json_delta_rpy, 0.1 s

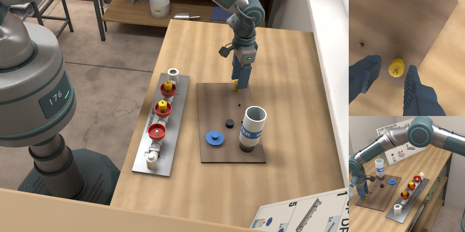R 688 295 57, 1 -1 -100, -51 86 -1, 40. Base. Camera 763 -561 795, -22 62 -75, 94 33 0

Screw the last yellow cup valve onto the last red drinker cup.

{"arm": {"position": {"x": 0.8, "y": -1.3, "z": -4.6}}}
